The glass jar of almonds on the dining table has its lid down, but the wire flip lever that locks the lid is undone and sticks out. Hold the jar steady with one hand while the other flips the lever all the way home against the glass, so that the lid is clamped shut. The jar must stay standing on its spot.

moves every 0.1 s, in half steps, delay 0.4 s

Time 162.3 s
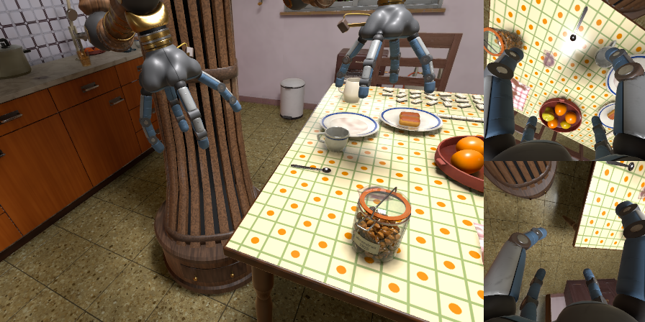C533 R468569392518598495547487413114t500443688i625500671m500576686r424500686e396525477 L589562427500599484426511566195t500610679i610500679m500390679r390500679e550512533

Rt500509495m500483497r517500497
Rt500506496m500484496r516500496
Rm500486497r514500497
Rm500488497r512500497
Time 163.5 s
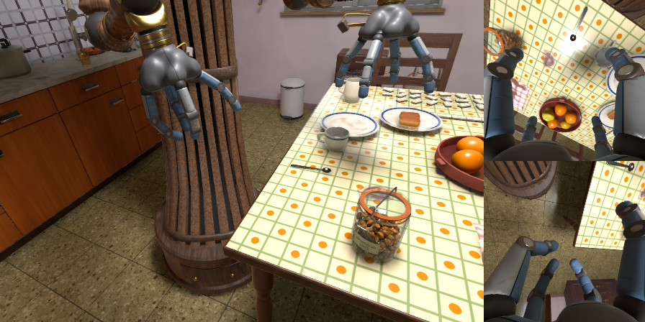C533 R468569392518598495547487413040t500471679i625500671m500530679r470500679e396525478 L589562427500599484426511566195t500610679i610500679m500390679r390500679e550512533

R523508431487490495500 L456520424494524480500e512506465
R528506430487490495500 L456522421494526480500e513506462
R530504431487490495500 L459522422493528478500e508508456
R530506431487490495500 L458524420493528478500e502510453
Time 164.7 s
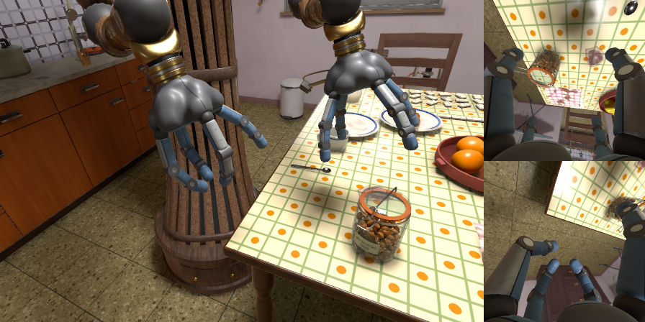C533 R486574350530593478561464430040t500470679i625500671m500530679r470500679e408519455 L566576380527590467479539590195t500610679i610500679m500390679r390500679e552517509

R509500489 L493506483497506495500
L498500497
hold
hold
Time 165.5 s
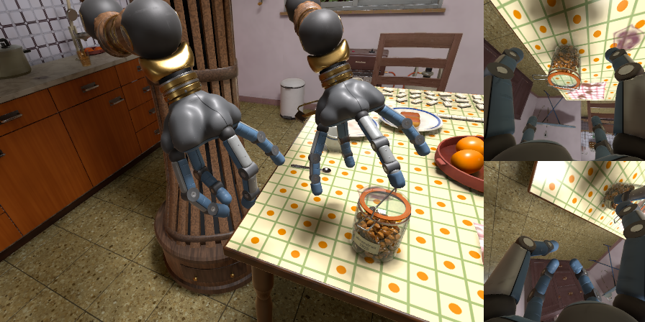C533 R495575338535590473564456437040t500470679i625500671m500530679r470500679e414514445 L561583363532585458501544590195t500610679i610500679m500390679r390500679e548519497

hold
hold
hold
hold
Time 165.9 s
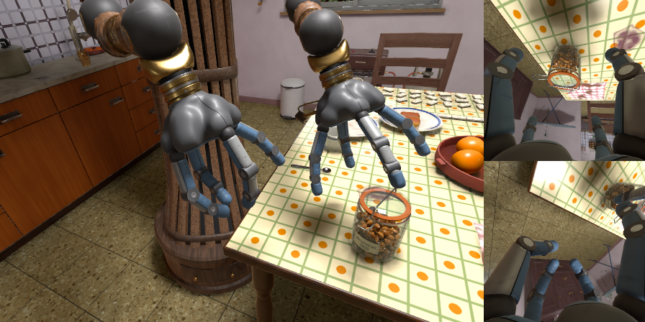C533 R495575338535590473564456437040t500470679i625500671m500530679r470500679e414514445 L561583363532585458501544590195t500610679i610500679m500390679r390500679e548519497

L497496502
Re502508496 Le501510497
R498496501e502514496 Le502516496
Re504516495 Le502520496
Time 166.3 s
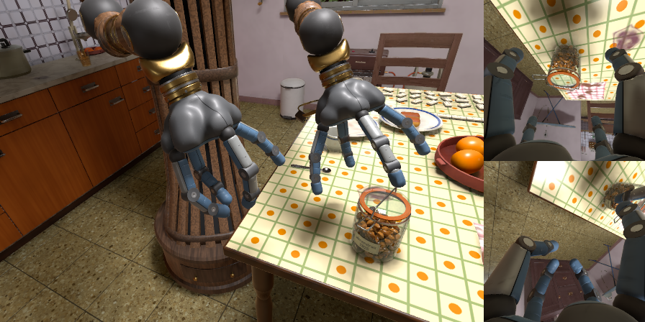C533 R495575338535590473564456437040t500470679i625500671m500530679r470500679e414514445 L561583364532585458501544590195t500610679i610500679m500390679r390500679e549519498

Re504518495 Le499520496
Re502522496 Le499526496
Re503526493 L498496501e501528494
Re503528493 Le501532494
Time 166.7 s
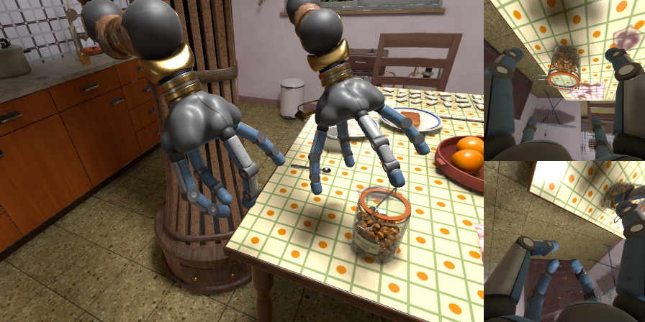C533 R495575338535590473564456437040t500470679i625500671m500530679r470500679e414516445 L561583364532585458501544590195t500610679i610500679m500390679r390500679e549521498

Re504530492 Le501536494
R497498502e504534492 Le501538494
Re503534491 Le500540493
Re505534489 Le500540493
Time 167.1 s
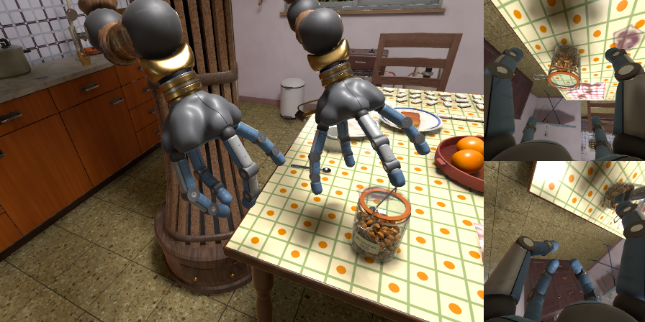C533 R495575338535590473564456437040t500470679i625500671m500530679r470500679e414522445 L561582364532585458501544590195t500610679i610500679m500390679r390500679e550526498

Re507534488 Le500540490
Re507534488 Le500540490
Re507532488 Le500540490
Re507532488 Le499540488
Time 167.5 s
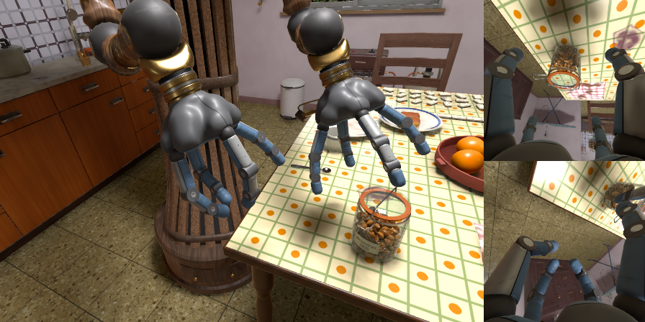C533 R495575338535590473564456437040t500470679i625500671m500530679r470500679e414529444 L561582364532585458501544590195t500610679i610500679m500390679r390500679e550534497

Re507532488 Le501540487
Re505532487 Le503540486
Re507532486 Le503538486
Re508530487 Le504538485
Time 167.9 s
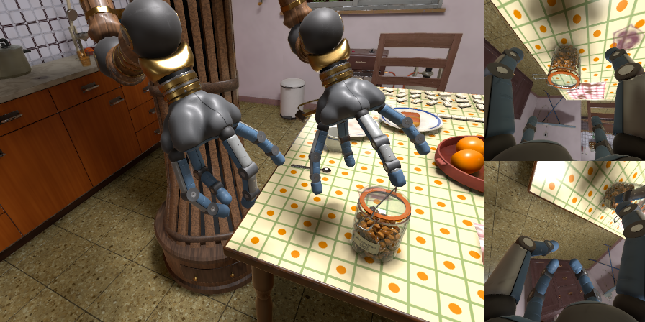C533 R495575338535590473564456437040t500470679i625500671m500530679r470500679e415538442 L561582364532585457501544590195t500610679i610500679m500390679r390500679e551543495

Re508530487 L498498501e507536486
Re507530486 Le506536484
Re507528486 Le506534484
Re507522488 Le508526487
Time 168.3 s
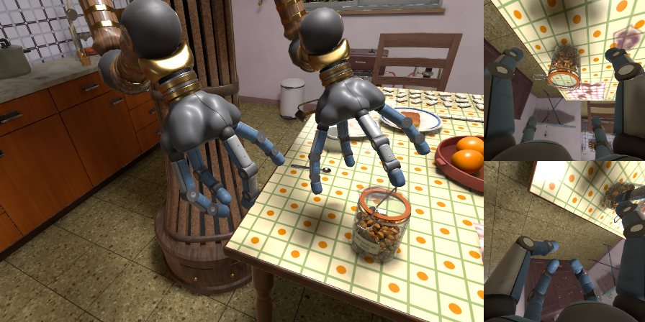C533 R495575338535590473564456437040t500470679i625500671m500530679r470500679e416545440 L561582364531585457501544590195t500610679i610500679m500390679r390500679e551552493

R498500501e506516491 Le509518489
Re504512492 Le506516491
L499500503
Re503506493 Le507508496
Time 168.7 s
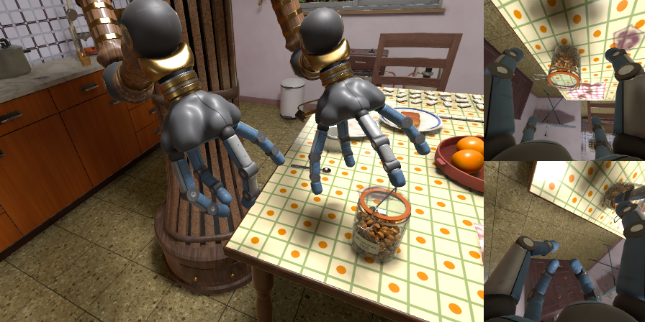C533 R495575338535590473564456437040t500470679i625500671m500530679r470500679e418552438 L561582364532585458501544590195t500610679i610500679m500390679r390500679e552560490

L497500502
hold
hold
hold
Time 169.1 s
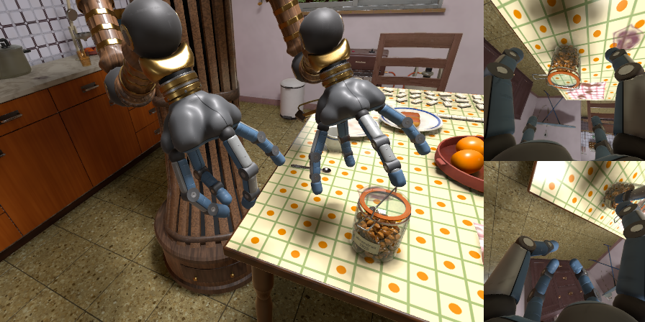C533 R495575338535590473564456437040t500470679i625500671m500530679r470500679e418555436 L561582364532585458501544590195t500610679i610500679m500390679r390500679e553563488

R508500494497498499500 L504516495t500498500i498500500m500502500r502500500
R520502484494496499500 L510534486t500492500i492500500m500508500r508500500
R532502473493494497500 L514548478t500488500i488500500m500512500r512500500
R539502469492494496500 L516558477t500489500i489500500m500511500r511500500
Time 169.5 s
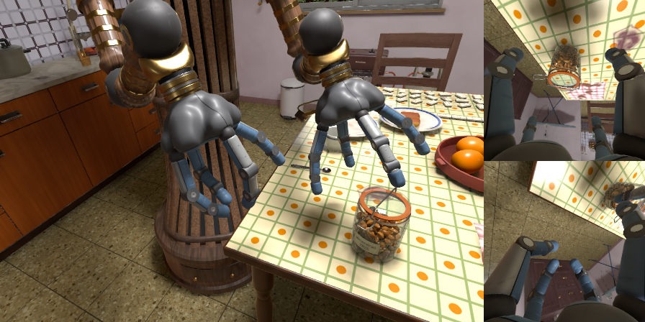C533 R495575338535590473564456437040t500470679i625500671m500530679r470500679e419556436 L561582364532585458501544590195t500610679i610500679m500390679r390500679e554564488

R541504467489492495500 L515564480t500492500i489500500m500511500r511500500
R542504466489492495500 L512564482t500495500i489500500m500511500r511500500
R545504467489492495500 L508556487t500495500i489500500m500511500r511500500
R545504467489492495500 L505548494t500494500i489500500m500511500r511500500
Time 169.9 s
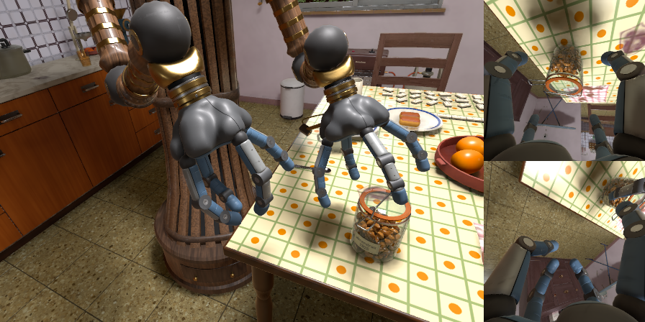C533 R501576333537588471566453441040t500470679i625500671m500530679r470500679e420554434 L564591360532585458501544590179t500599679i599500679m500401679r401500679e554564488

R545506467489492495500 L503536498t500493500i489500500m500511500r511500500
R546508469489492495500 L502522499t500492500i489500500m500511500r511500500
R546510471489492495500 L498510501t500492500i488500500m500512500r512500500
R547512473489492495500 Lt500491500i488500500m500512500r512500500
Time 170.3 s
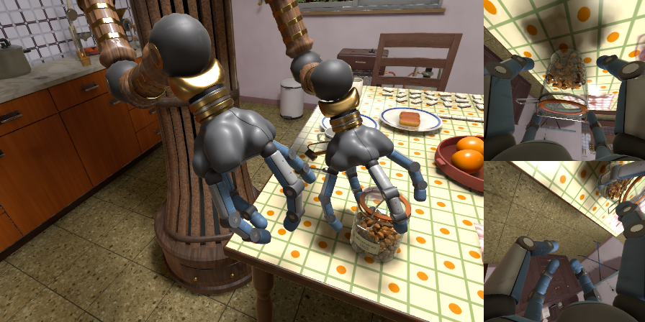C533 R511577324541585467568447449040t500470679i625500671m500530679r470500679e424550429 L567605356532585458501544590158t500591679i586500679m500414679r414500679e552564488

R549516476489492495500 Lt500491500i488500500m500512500r512500500
R549516479489492495500 Lt500491500i488500500m500512500r512500500
R543520485489492495500 Lt500491500i488500500m500499500r512500500
R538522491489494495500 Lt500489500i488500500m500498500r512500500
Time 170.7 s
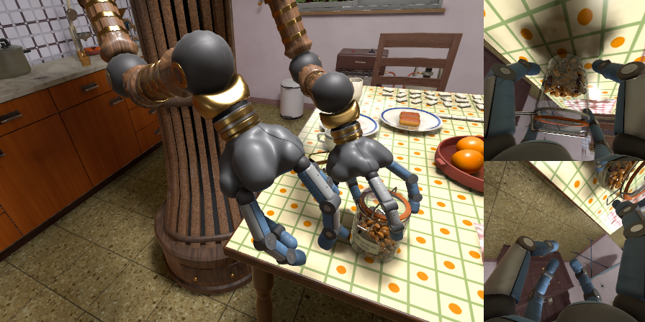C533 R522580317546581464569442457040t500470679i625500671m500530679r470500679e428545425 L567610355532585458501544590134t500581679i572500679m500428679r428500679e551565488

R529522500492496496500 Lt500488500i494500500r500500499
R521516505495496496500 Lt500488500i499500500
R508508504 Lt500499499i497500499m500502499r503500499
R499502503 Lt500491498i481501495m500518497r522500496
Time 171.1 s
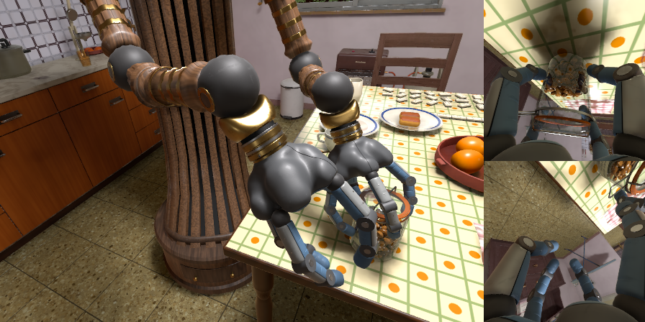C533 R533585312550577462570437466040t500470679i625500671m500530679r470500679e432540421 L567610355532585458501544590116t500570679i558500679m500434679r440500679e551565488

Lt500480494i465501487m500535491r538500488
Lt500471490i455500480m500545485r547500481
Lt500469490i455499481m499545485
Li455499481r546500481
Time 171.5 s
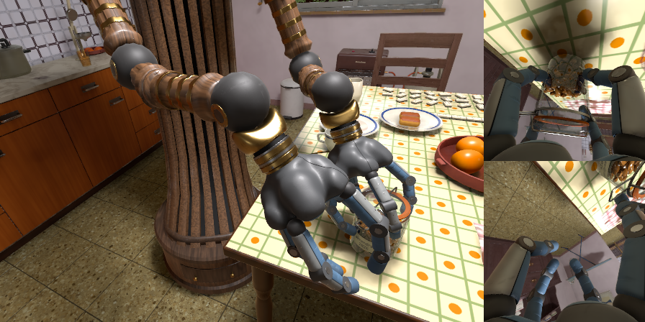C533 R537588312553575460570435469040t500470679i625500671m500530679r470500679e434539421 L567610355532585458501544590109t500561679i556500679m500433679r441500679e551565488

R499496503
L499498503497502499500
Lm499544485r547501481
hold
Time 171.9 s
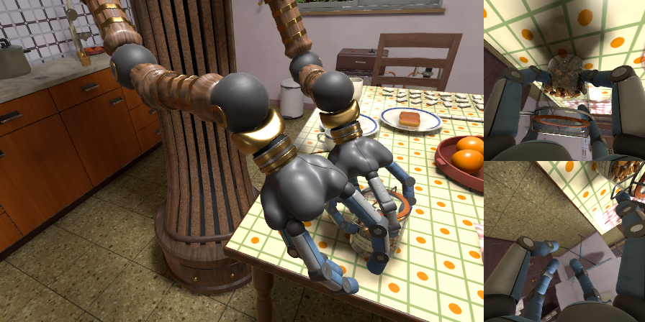C533 R537588312553575460570435469040t500470679i625500671m500530679r470500679e434539421 L567610355531585458501544590099t500557677i553501678m501438678r443499678e552565488

hold
hold
hold
hold
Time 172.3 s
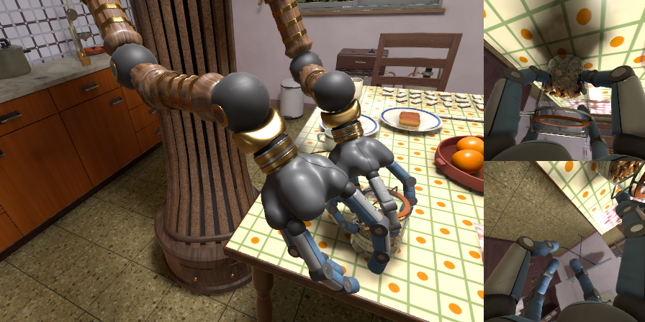C533 R537588312553575460570435469040t500470679i625500671m500530679r470500679e434539421 L567610355531585458502544590099t500556677i553501678m501438678r443499678e552565488

hold
hold
R495510511
R492524517498498501500
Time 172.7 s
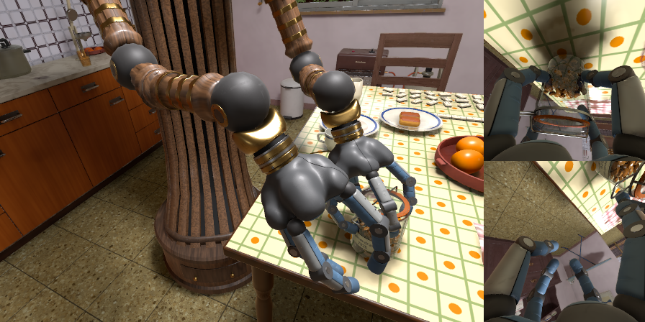C533 R537588312553575460570435469040t500470679i625500671m500530679r470500679e434539421 L567610355531585458502544590099t500556677i554501678m501438678r444499678e552565488

R492530510
R491528501500500500500
R493526500
R496526501i500499500
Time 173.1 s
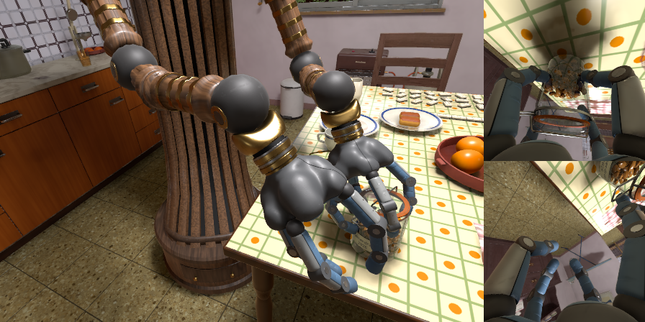C533 R537590313552575461570435469040t500470679i625500671m500530679r470500679e434540422 L567610355531585458502544590099t500556677i554501678m501438678r444498678e552565488

R498526501i500498500
R501526504i499497501
R504524509i498496501
R509522513
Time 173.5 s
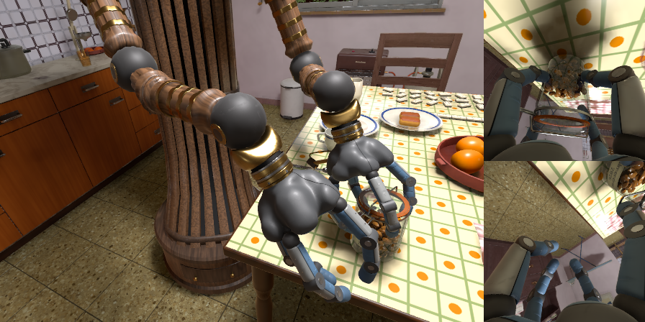C533 R536595313553575461570435470040t500470679i625501671m500530679r470500679e433541423 L567610355531585458502544590099t500556677i554501678m501438678r444498678e552565488

R512520514i497497502
R515518514i495497502 L496498501
R516516513i493496503 L494498499
R516516513i491495504 L492498498
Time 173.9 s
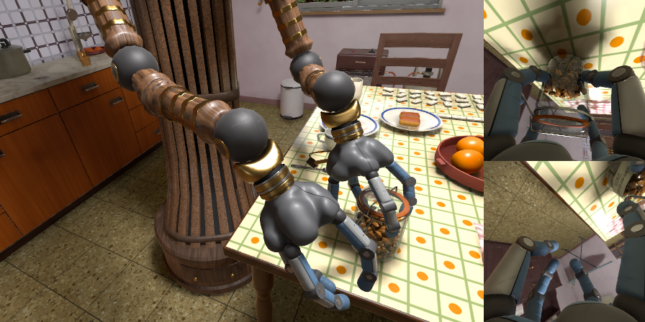C533 R537602314553575461570435469040t500470679i626500670m500530679r470500679e434541423 L567610355531585458502544590099t500556677i554501678m502438678r444498678e552565488

R518520512i492494504 L486498497
R517524510i495494503 L481498496
R517526510i497493503 L477498494
R516526509 L474498494
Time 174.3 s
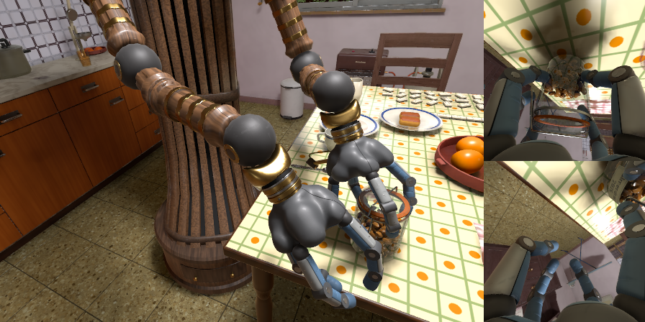C533 R541605317554575462569435469040t500470679i624501671m500530679r470500679e436540423 L567610355532586459501543590099t500556677i553501678m501438678r443499678e552565487

R511526509i500494501
R506526508i507494497 L477496494
R492518503i513495493 L485496496
R479506497i516495491 L493496500
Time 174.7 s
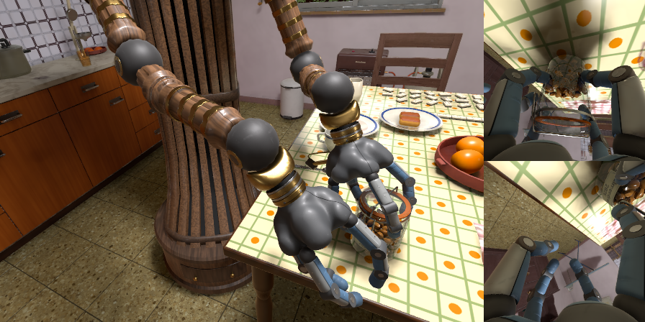C533 R543606318556575466569434469040t500470679i619500673m500530679r470500679e437537421 L567610355532586461500542591099t500557677i552500678m498438679r442500679e552564486

R462488490i516495491 L498496501
R443466483i515495491 L501496502
R428446476i507498496 L504498502
R426438473i496503503
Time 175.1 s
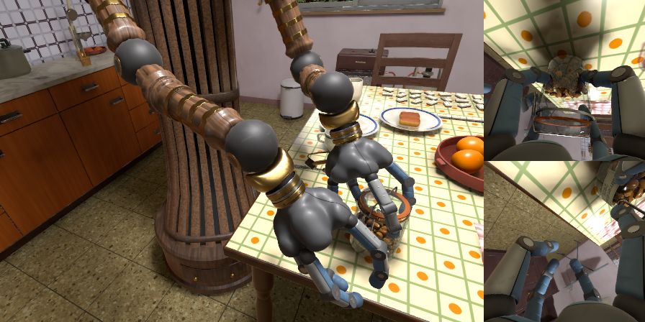C533 R542606317556575466569435468040t500470679i620501673m500530679r470500679e437537421 L567610355532586460501542591099t500556677i552500678m498438679r442500679e552564486

R437444475i491504506
R452456482i490503506
R474472491i494502503 L500498500
hold
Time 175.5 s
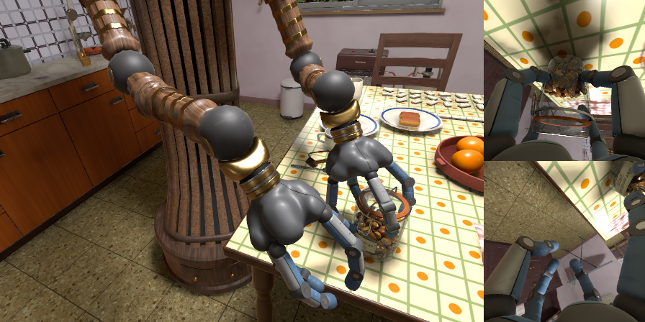C533 R529598313553576461570435469040t500470679i636496664m500530679r470500679e430543424 L567610355531586459501543590099t500556677i552501678m500438678r442499679e552565487

L500498500496500498500
hold
hold
hold
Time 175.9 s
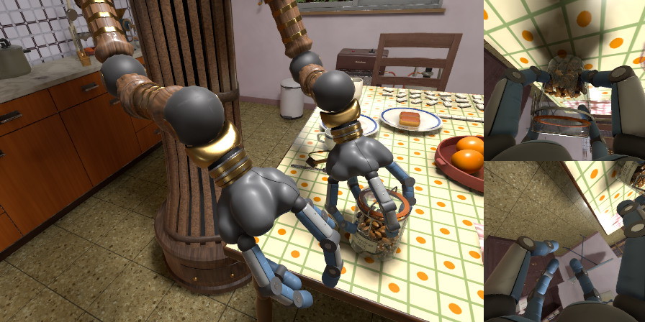C533 R521591309553575461570435470040t500470679i626500670m500530679r470500679e425545423 L567610355531586458501543590099t500556677i552501678m500438678r443499679e552565488

R497498502
hold
R497498502
hold
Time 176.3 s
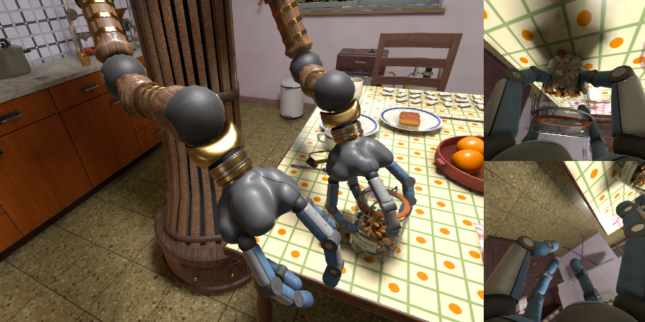C533 R521591309552575461570436470040t500470679i625500671m500530679r470500679e425545423 L567610355531586458501543590099t500556677i552501678m500438678r443499679e552565488

hold
R496496501t500485500i459500512m500516500r484500500 Lt500478494i465499487m500534490r538501487
R493494500t500478500i427500509m500521500r479500500 Lt500493498i487500497m500512498r514500497
R490492500t500476500i441500505m500524500r476500500 L498496501t500501500i500500501m500499500r500500501
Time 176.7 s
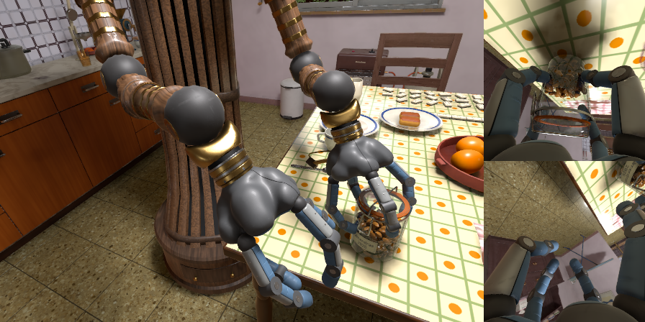C533 R521591309552575461570435470040t500470679i625500671m500530679r470500679e425545423 L567610355531586458501543590099t500556677i552501678m500438678r443499679e552565488

R490490500t500480500i474500497m500521500r479500500 L499494503t500501500i501500500r499500500
R489490498t500482500i503500498m500520500r480500500 L499490503t500501500i501500500m500499500r498500500
R489490498t500483500i513500499m500519500r481500500 L496480505t500502500i501500499m500499500r498500499
R489490498t500483500i517500500m500519500r481500500 L491460508t500505500i506499499m500496499r493500499
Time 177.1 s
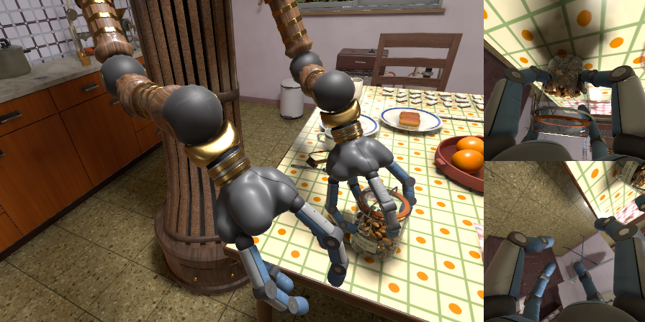C533 R520590309552575460570436470072t500453679i574500682m500545679r455500679e425545423 L567610355531586458501543590100t500557678i554501679m500437679r442499679e552565488

R489490498t500483500i518500500m500519500r481500500 L487442513t500512501i516499500m500489500r487500499
R489490498t500482500i518500500m500518500r482500500 L481424525t500516501i520499500m500485500r484501499
R490490500t500482500i518500500m500518500r482500500 L475414534t500518501i520499500m500482500r484501500
R490490500t500483500i518500500m500518500r482500500 L471414539t500518500i519500500m500483500r484501500
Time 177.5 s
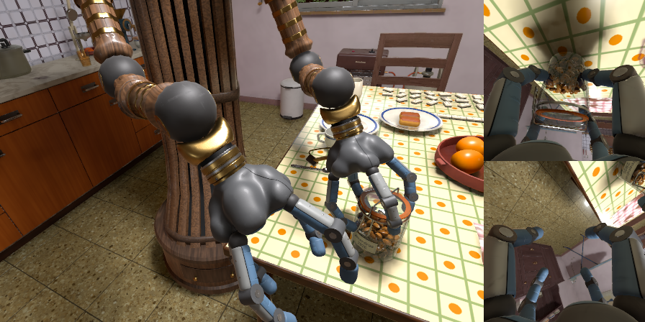C533 R518588308552575461570435470120t500430679i569500679m500569679r431500679e424546423 L567606356531585457501544590106t500560678i556501679m500434679r439499679e552565488

R490490500t500483499i518500499m500518499r482500499 L469424543t500518500i518500500m500483500r483500500
R491492501t500489500i515500499m500514499r486500499 L471444536t500515500i518500500m500483500r482500500
R493496500t500493500 L479464526t500517500i518500500m500483500r482500500
Rt500495500m500504500 L488482515t500514501i518500500m500487500r483500500
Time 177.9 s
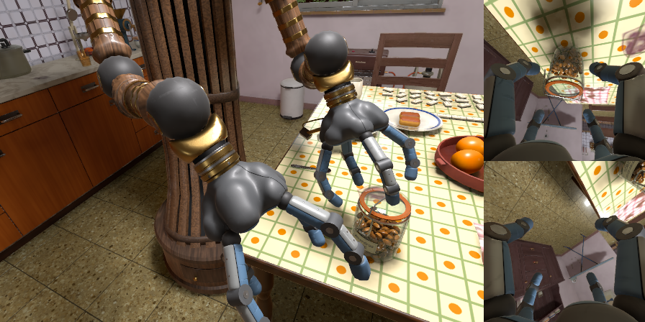C533 R516587307552575461570435470166t500407679i592500679m500592680r408500680e423546423 L563589361531585457502545589143t500580679i578500679m500417679r421500679e553564489

Rt500498500r499500500
Lt500506500m500498500
Lt500504499r499500500
R498496504 Lt500501499
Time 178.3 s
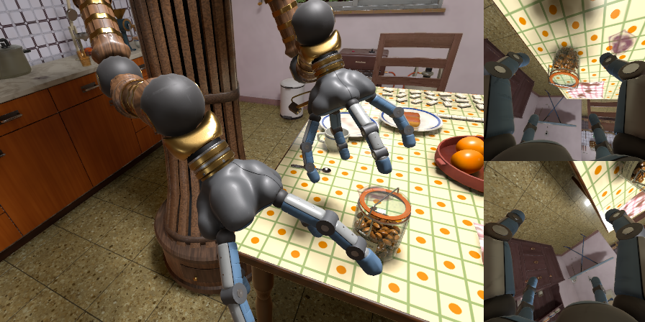C533 R515586307552575461570435470195t500392679i610500678m500609679r391500679e423546423 L558578368531584457502545589188t500602679i602500679m500394679r398500679e552565491

hold
hold
R498498501
hold
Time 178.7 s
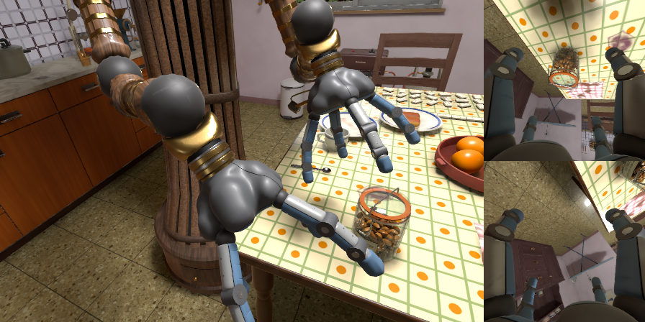C533 R515586307552575461570435470195t500390679i610500678m500610679r390500679e423546423 L557578368531585457502545589195t500611679i610500679m500390679r390500679e552565490

hold
hold
hold
hold
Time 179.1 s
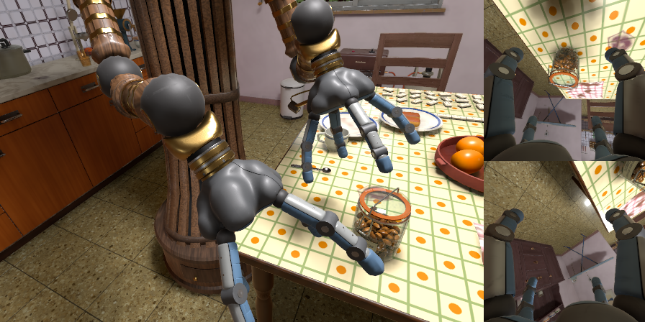C533 R515586307552575461570435470195t500390679i610500678m500610679r390500679e423546423 L557578368531585457502545589195t500609679i610500679m500390679r390500679e552565490

hold
hold
hold
hold
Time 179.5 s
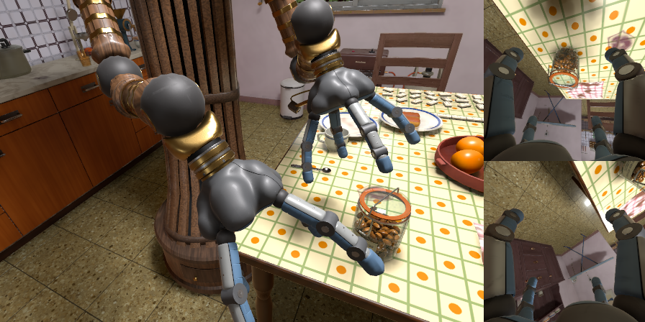C533 R515586307552575461570435470195t500390679i610500678m500610679r390500679e423546423 L557578368531585457502545589195t500609679i610500679m500390679r390500679e552565490

hold
hold
hold
hold
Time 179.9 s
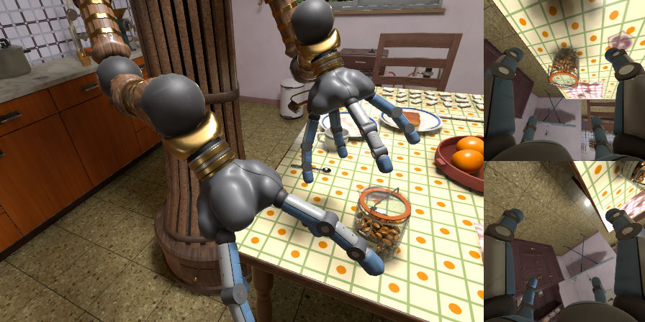C533 R515586307552575461570435470195t500390679i610500678m500610679r390500679e423546423 L557578368531585457502545589195t500609679i610500679m500390679r390500679e552565490

done
